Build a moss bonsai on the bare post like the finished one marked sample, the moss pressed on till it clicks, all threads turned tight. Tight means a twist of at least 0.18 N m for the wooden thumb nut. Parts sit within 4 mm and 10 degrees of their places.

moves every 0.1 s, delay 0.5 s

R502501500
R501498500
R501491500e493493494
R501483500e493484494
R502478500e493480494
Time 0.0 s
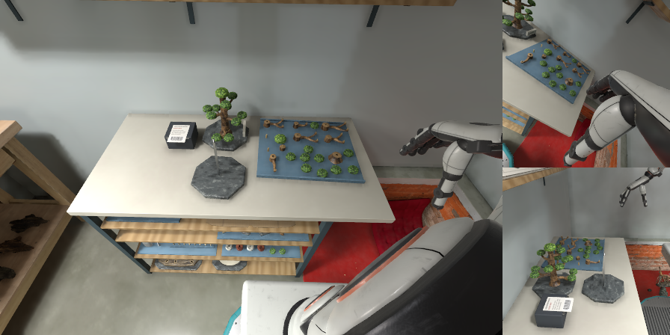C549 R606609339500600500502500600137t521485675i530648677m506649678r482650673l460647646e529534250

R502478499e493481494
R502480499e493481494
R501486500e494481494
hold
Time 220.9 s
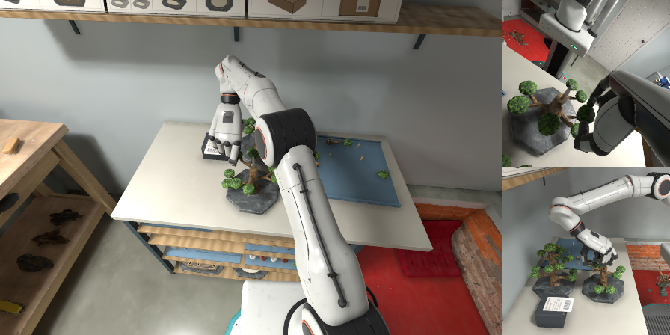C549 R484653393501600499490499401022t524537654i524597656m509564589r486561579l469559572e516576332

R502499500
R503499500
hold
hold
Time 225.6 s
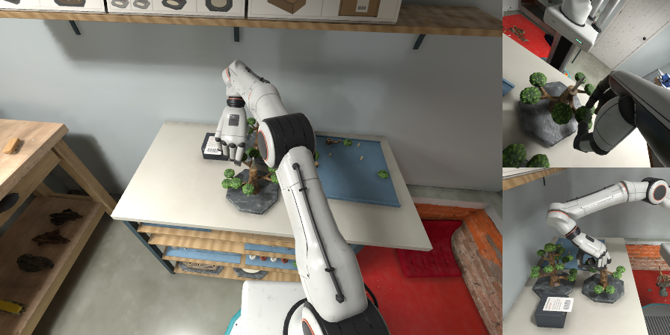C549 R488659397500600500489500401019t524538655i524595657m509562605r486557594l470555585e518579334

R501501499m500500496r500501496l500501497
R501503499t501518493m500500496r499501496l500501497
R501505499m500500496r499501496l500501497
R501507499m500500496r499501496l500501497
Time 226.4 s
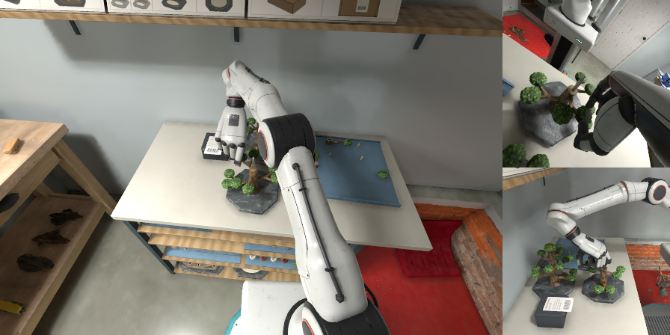C549 R488659397500600500489500401019t524538655i524594656m509562594r486558584l470558576e518579334

R502514500t502518494m500501499r499502499
hold
hold
hold
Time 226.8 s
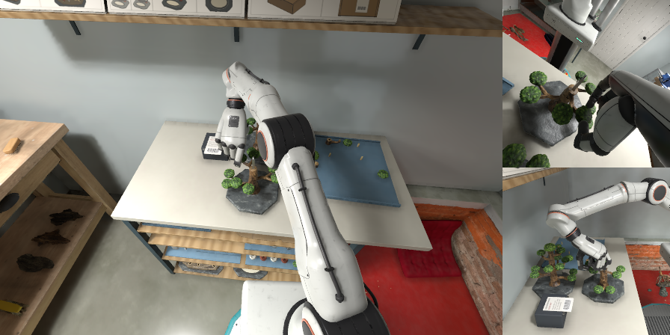C549 R487660398500600500489500401020t524537654i524594655m509562590r486559580l469559573e518580335

R503510501t501509498i501491498
R503506501t500501500i500499500
Rt500499500i500501500
Rt500498500i500501500
Rt500497500i500502501
R502503500
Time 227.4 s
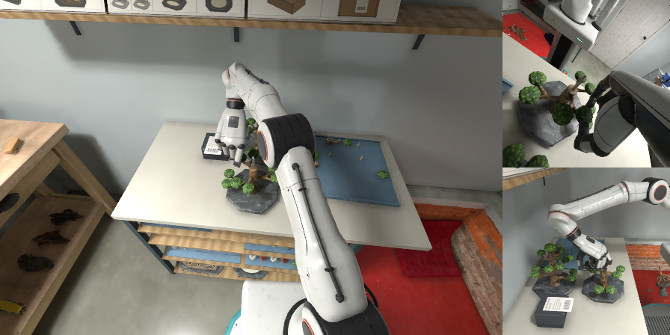C549 R487660398500600500489500401021t523537653i524594654m509564589r485561580l469559572e517579335

Rt500498500
Rt500499500
Ri500499500
Rr501500500l499500500
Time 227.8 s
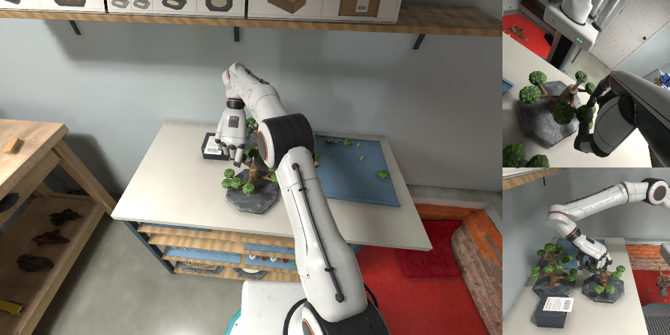C549 R488662397500600500489500401024t523535653i524597654m509564589r485561580l469559572e518580334

R501499498
hold
Ri499499500
Rt500501500r499500500l501500500
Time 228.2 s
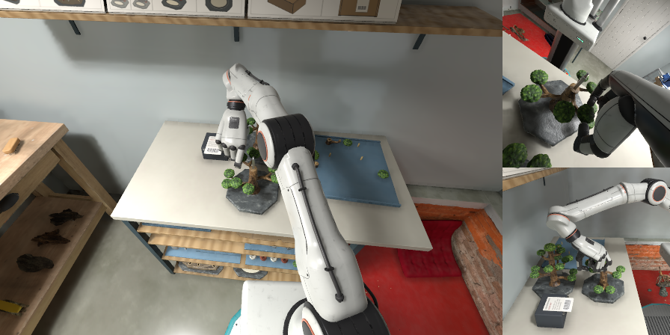C549 R488662397500600500489500401026t523533653i524597654m509564589r485561580l469559572e518580334

hold
hold
Rt501504501i500500501m500498516r500497513l502496512
Rt501505501i500499501m500498512r500497510l502497508
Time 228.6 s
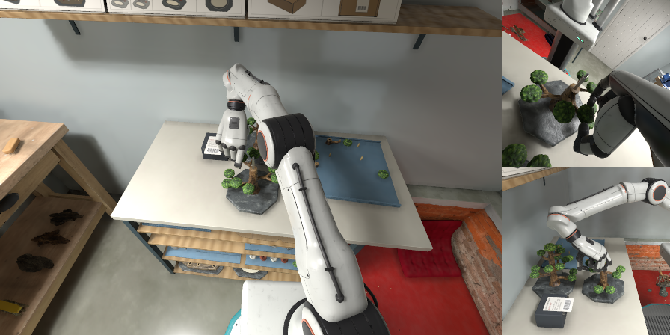C549 R488662397500600500489500401025t523534653i524596654m509564589r486561580l468559572e518580334

Rm500500506r500499505l502499504
Ri500498500m500501497r500501497l501501497
Rm500500496r500501496
R501499498m500500497r500501497l500501497
R501497498m500500497r500501497
R501496498
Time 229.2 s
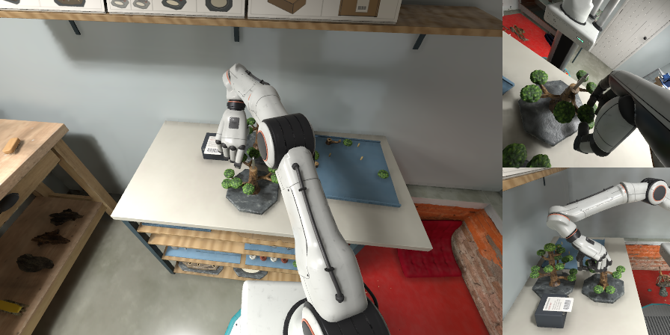C549 R488662397500600500489500401022t523536655i524597656m509562600r486558589l470556580e518580334

R501495499
R500495499
R500495499
R501495498
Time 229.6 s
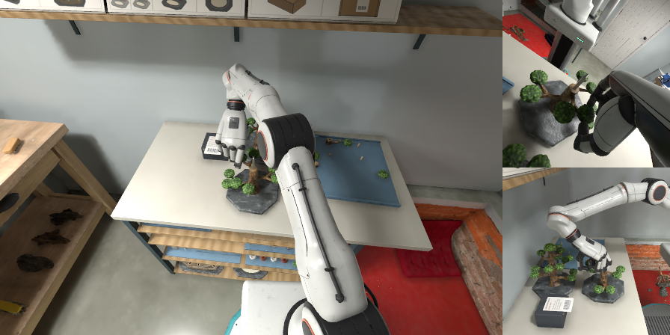C549 R488661397500600500489500401022t523536655i524597656m509562595r486559585l469558576e518579334

R501496498
hold
hold
Rt500502499
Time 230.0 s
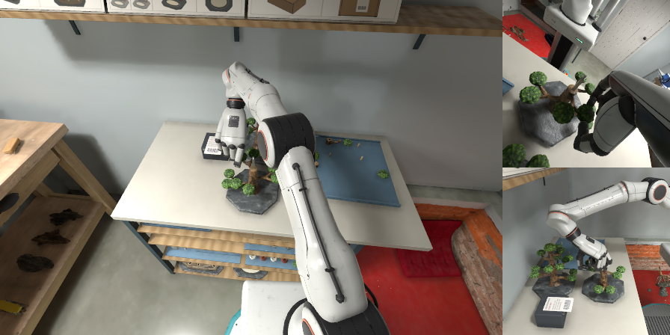C549 R488660397500600500489500401022t524536655i524597656m509562594r486559584l469558576e518579334

R501500499t500501500i500499500
R501499499t500499500i500501500
R501496499t500498500i500502500
R501491498t500497500i500502500
R501487498t500497500i500503500
R502487497500499500500t496493508i498507509m500500505r500498504l500498503
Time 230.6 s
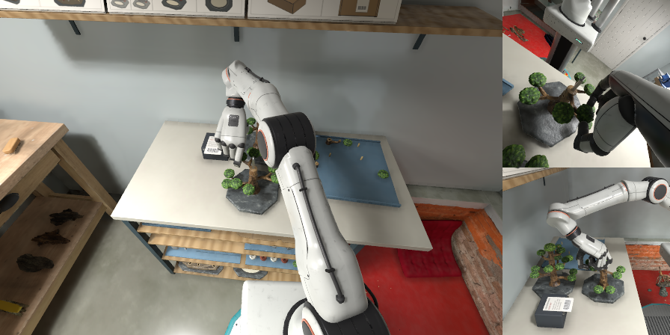C549 R488659397500600500489500401022t524537655i524597656m509562594r486559584l469558576e518579334

R503489497t497493510i498504508m500500508r500497505l501497504
R502494497500499500500i499504507m500500508r500497505l501498504
Rt498499502i499502503m499500506r500499504l501499503
Rt499500500r500500503l501500503
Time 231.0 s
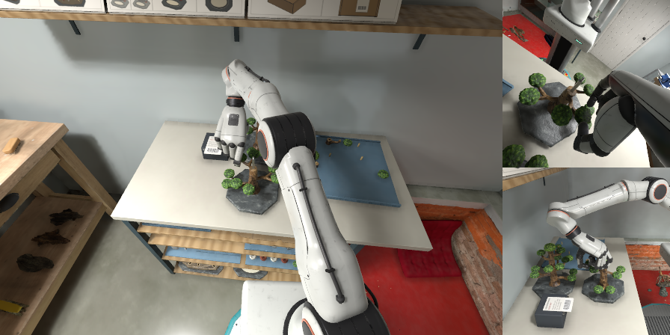C549 R488657397500600500489500401025t524534655i524599656m509562594r486559584l469558576e518578333

Rt499500500r500500503
Rt501499501m500500501r500500502l500500502
Rt502495504i500505504l500500501
Rt504484509i499519510
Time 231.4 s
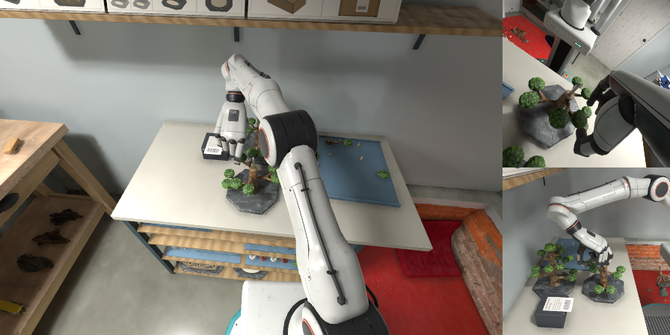C549 R488653396500600500491500400036t521527664i522605665m509562602r486556589l470555580e518576332

Rt503474512i500527511r500501501
Rt494469507i501529506l500500501
Rt495475501l500501501
Rt500485498i501511498
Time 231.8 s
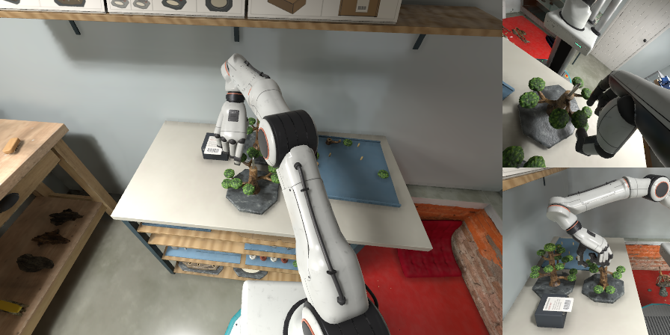C549 R488653396500600500491500400037t520527665i521607667m508562605r486556592l470555583e518576332

Rt503492499i500506498
hold
hold
hold
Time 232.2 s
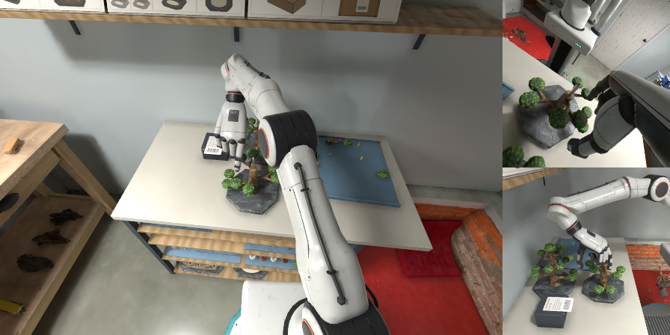C549 R488653396500600500491500400084t520496677i521640678m509562605r486557593l470555584e518576332

hold
hold
hold
hold
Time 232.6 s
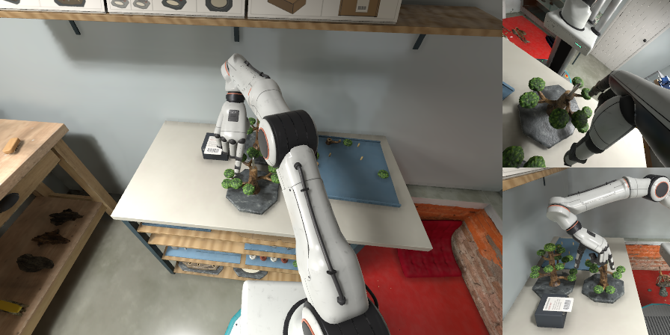C549 R488653396500600500491500400100t521484675i521648676m509562605r486557594l470556584e518576332

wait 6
R509493495500495498500t500507502i500492502
R518487491500490497500t500512502i500486502
R526481486500486495500t500516501i500483501
R532479484500483494500i500487500
R534478483501481493500t500509499i500489500
R538478482501480492500t500510500i500487500
R544483483501478492500t500513500i500487500
R553491487502475491500t500513500i500488500
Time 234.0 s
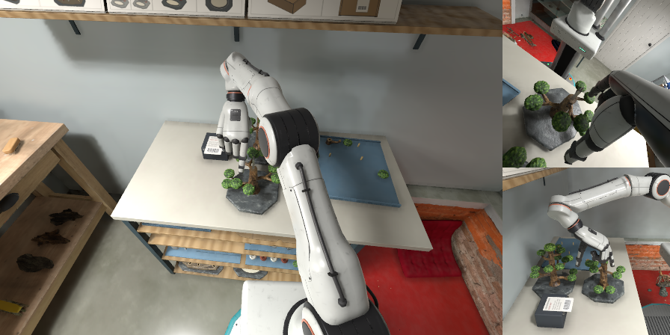C549 R493650394503600501501501400085t521493677i521637678m509562605r486557594l470556584e519570329

R555508494503474490500t500511500i500488500
R552524502504474491500t500510500i500488500
R544536510505474492500t500510500i500488500
R537541514506475492500t500510500i500495500
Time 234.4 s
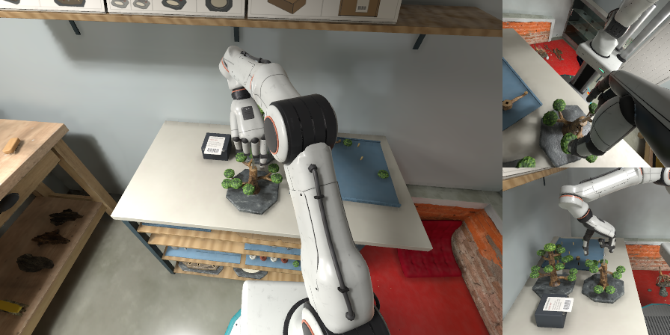C549 R509641388511599506530503405063t521507677i521620678m509562605r486557594l470556584e522556317

R531541514507476493500t500510500i500495500
R528540513507477495500t500499500i500499500
R526536512507479497500t500502499i500493499m500500499r500500499l501500499
R525533511506481497500t500501500i499498500m500500501r499500500l501500500
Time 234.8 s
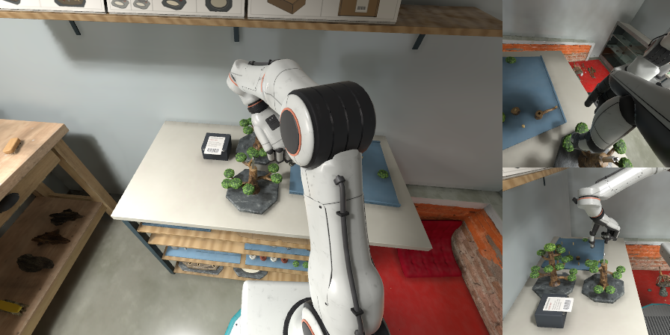C549 R532647389517597519565503424041t521521677i522605678m509562605r486557594l470556584e526548307

R521527509505484498500t500505500m500500501
R514520506505488499500r500500501l500500501
R508511502t500501500i500498500
R503503499501498500500t501505499i501493499m500500498r500500498l500500499
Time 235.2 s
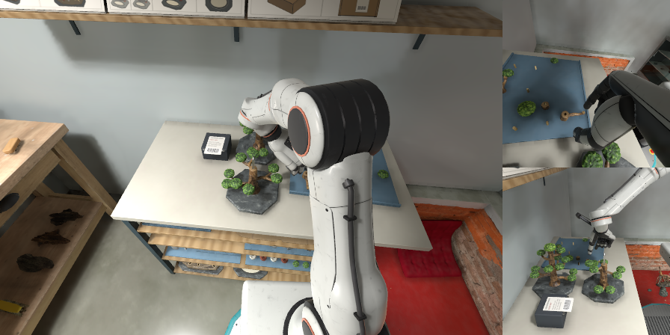C549 R545666397516593534588502452031t521529677i522601678m509562605r486557593l470556584e528547307

Rt500501500i500498500m500501500r499500500l501500500
Rt500505499i500495499m500500498r500500498l500500499
R501501499t499500501i499503501m500500501r500500501l500500501
R505505500i500502500m500500501
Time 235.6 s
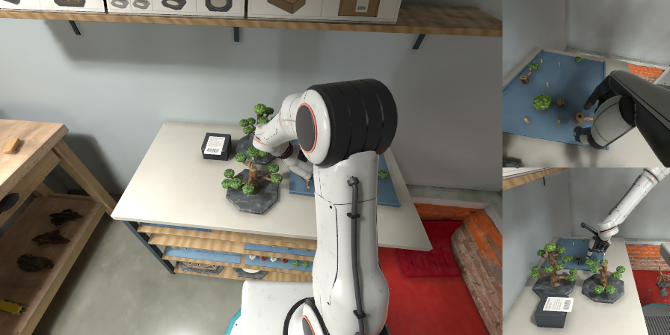C549 R553676401510590543596503472027t521533676i521599678m509561605r486557594l470556584e530547308

R509510501t500498501
R512515501501500499500i500501500
R511518501
R507518499
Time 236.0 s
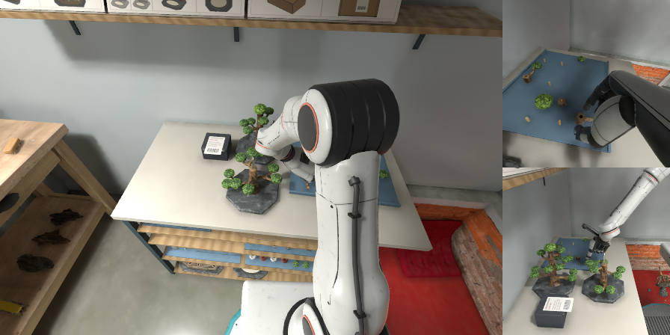C549 R553677401509590543596503473021t522536676i522595678m509562604r486557593l470556584e530547308

R503515499501500500500
R501511498
R500507499
R500503499
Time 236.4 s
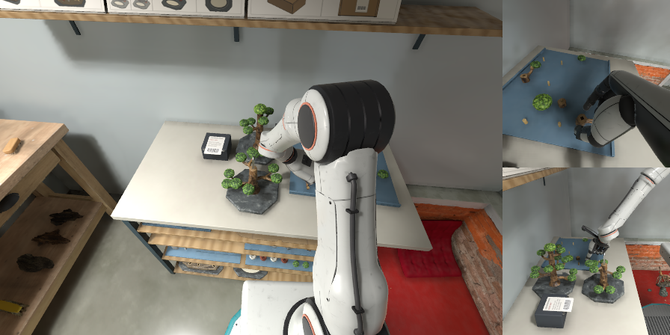C549 R557682402510590543596503473024t521535677i522598678m509562605r486557594l469556585e531550312

hold
hold
Rt500504500i500497500
Rt500506500i500494500
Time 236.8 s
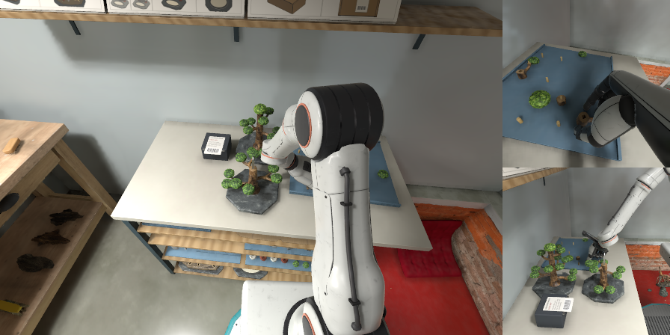C549 R558689402510589544596503473024t521535677i522598678m509562605r486557594l469556585e530553316

Rt500506500
Rt500505500i500494500
Rt500505500i500494500
Rt500505500i500494500
Rt500505500i500493500
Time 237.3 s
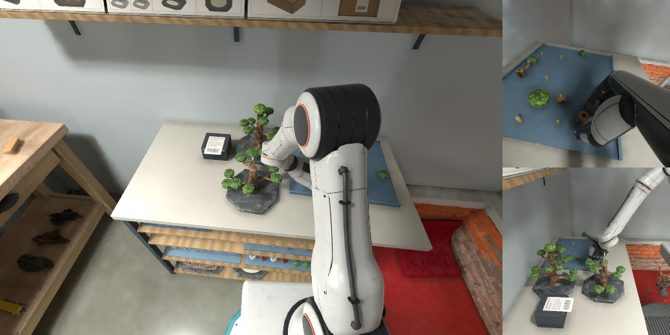C549 R558689402510589544596503473022t521536677i522597678m509562605r486557594l469556585e530553316

Rt500503499i500495499l501500499
Rt500508497i501491497m500500497r500501497l501500497
Rt501513496i502487495m500499495r500500496l501501496
Rr500500496
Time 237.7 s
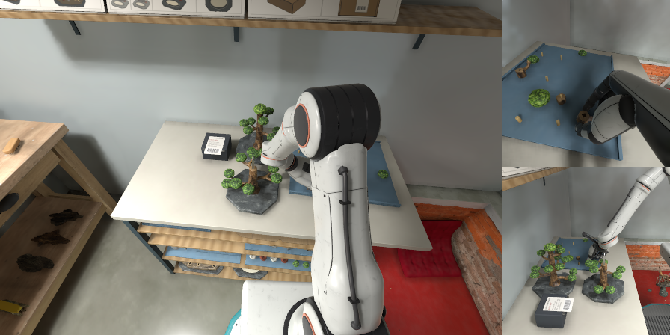C549 R558689402510589544596503473012t522543677i522590679m509562605r486557594l469556585e530553316

Rt501515496i502488496m500500495r500500496l501501496
Ri502488497m500500495r500500496
Rr500501496l501501497
Rt501514497m500500496r500501496l500501497
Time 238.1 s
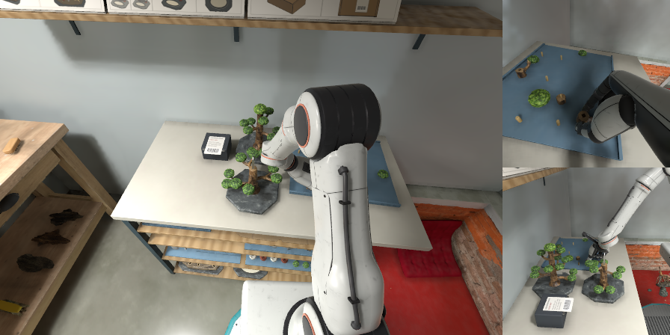C549 R558689402510589544596503473011t521543677i522587678m509562604r486557592l470556583e530553316

R500497499m500500496r500501496l500501497
R498486498500499500500
R494473496500497500500m500500496r500501496l500501497
R483465492499490500500
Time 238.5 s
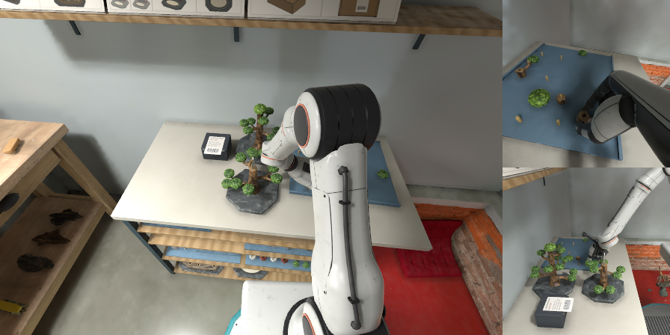C549 R558689402510589544596503473009t522544676i522587678m509562597r486557587l470557578e530553316

R473462488498482500500m500501497r499502497l500501498
R467463486497479500500
R466466485497480500500m500502498r499502499l500500499
R466467486498480500500
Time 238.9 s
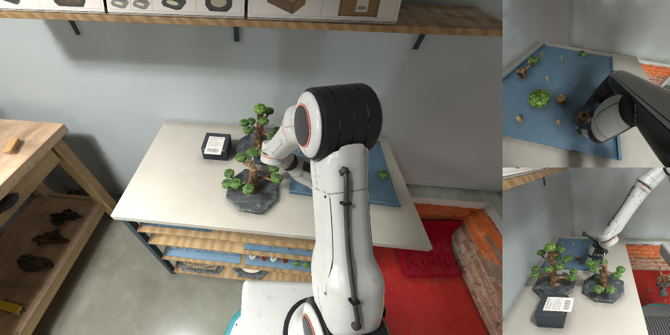C549 R557685402510589544596503474009t522544677i522588678m509562593r486558583l470558575e531550311

R467469486498480500500
R467470487497480500500
R466468487497480499500
R464466487498479499500
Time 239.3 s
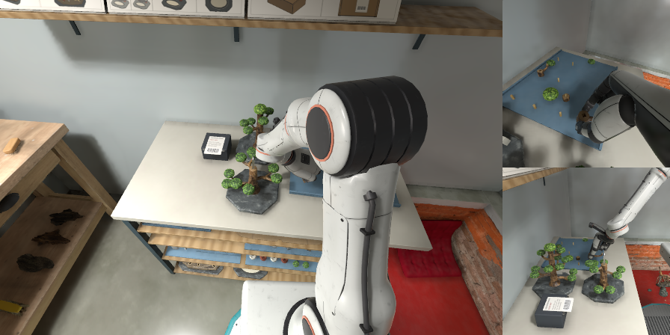C549 R544670397499590543600502499010t522544677i522588678m509563590r486560580l469559573e531539293

R463466486497478500500
R465467487497479500500
R468470488498481500500
R473475490498484500500
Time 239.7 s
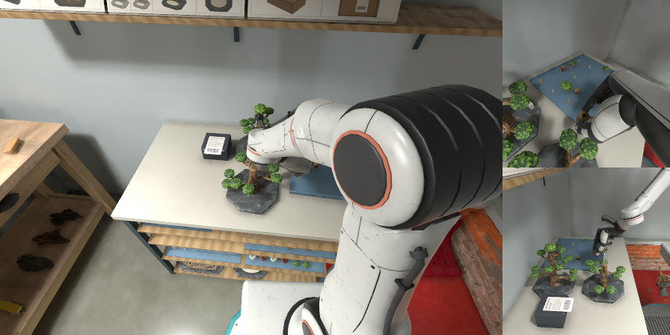C549 R529656391488592538596501529010t522544677i522588678m510564589r485560580l469559572e535534275

R480481493499488500500
R490490496499494500500
hold
R500500500500499501500
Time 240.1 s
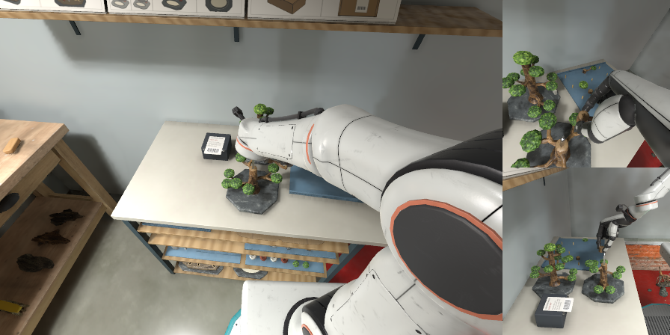C549 R513642384480593530583500556010t522544677i522588678m510564589r485560580l469559572e540532261

hold
R501500500500500501500
hold
hold
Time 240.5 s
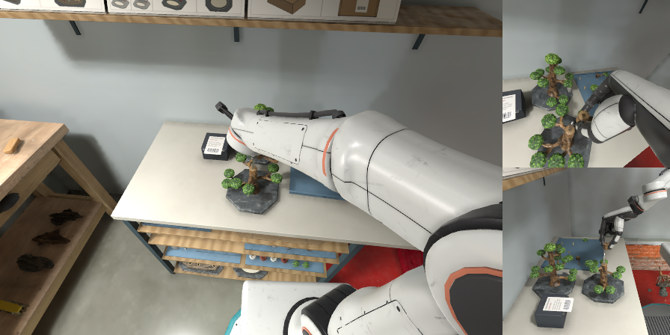C549 R506635381478594525574499567010t522544677i522588678m510564589r485560580l469559572e542532257

R498499501500499500500
R494499503501498499500
R491499505501497499500
R490500505501497499500
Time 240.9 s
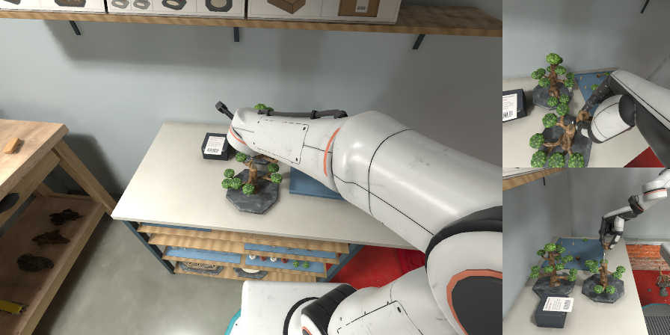C549 R505635381476594525573500568010t522544677i522588678m510564589r485560580l469559572e542532257

R494501503501498500500
R499503501
R501504500
R501505499
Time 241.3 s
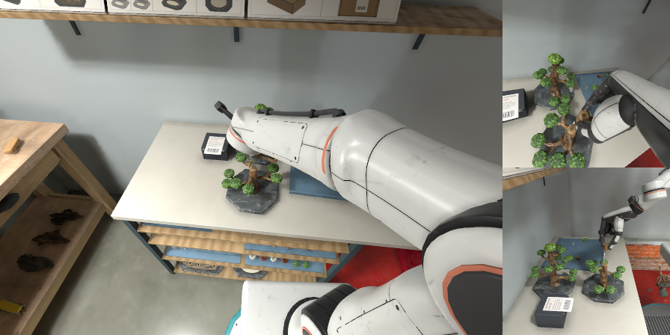C549 R504635382477594525572499569010t522544677i522588678m510564589r485560580l469559572e541532258

R501507499
R501508499
R501509500
R501511499
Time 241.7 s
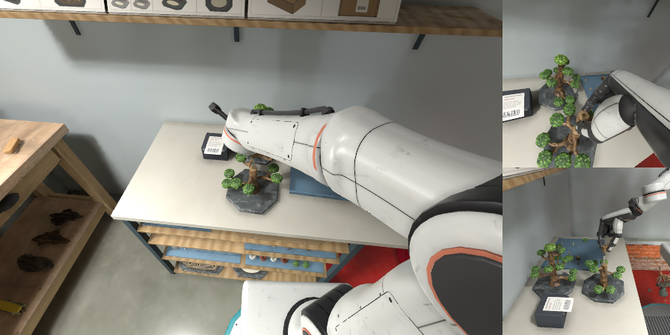C549 R501636384476594526570498571010t522544677i522588678m510564589r485560580l469559572e540532260

R501511499
R501508499
R501504499
hold
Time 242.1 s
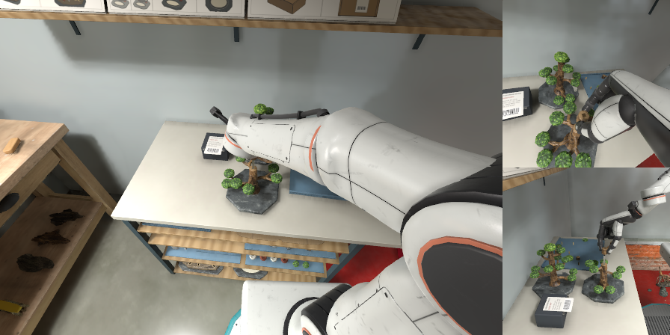C549 R501640384476594526570498571010t522544677i522588678m510564589r485560580l469559572e539532262

hold
R501510500500499500500
R501521500500498500500
R501521500500498500500
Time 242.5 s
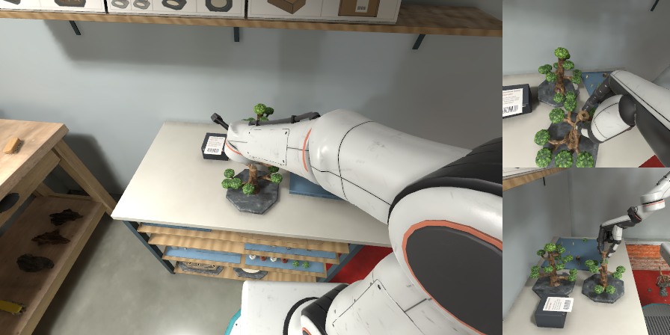C549 R501644384476594526570499571010t522545677i522588678m510564589r485560580l469559572e539532263

R501514499
R501509499500499500500
R501505499
R501502499
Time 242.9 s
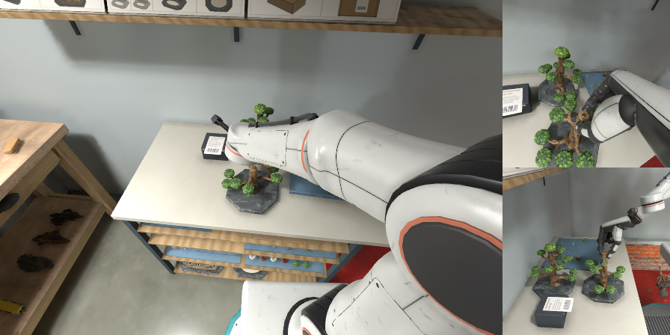C549 R501647384476594525570498572010t522545677i522588678m510564589r485561580l469559572e537532266

hold
hold
hold
Rt500507498i501493498
